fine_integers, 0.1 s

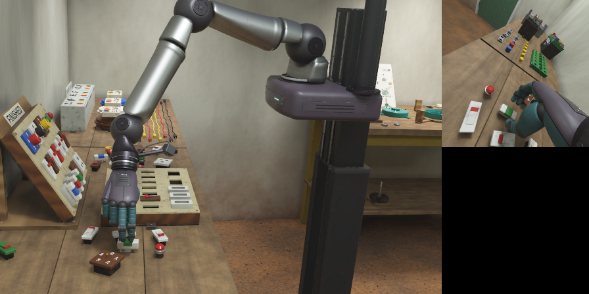R 554 339 52, 0 0 -100, 8 100 0, 39, tips 15 20 124, 24 74 125, 6 74 125, -10 40 66, -21 39 59. Base. Camera 549 1355 559, -18 -94 -28, -98 17 6
55427,33912,5223,1212,31371,-33,3881,1514,1976,12428,2361,7357,12515,625,7357,12506,-975,4010,6626,-2144,3890,5949,0,0,0

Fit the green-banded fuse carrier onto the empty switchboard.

55428,33914,4826,1213,31365,-25,3664,1521,2214,12429,2360,7161,12514,625,7112,12509,-982,4084,6577,-2129,3888,5913,-9,-3,6
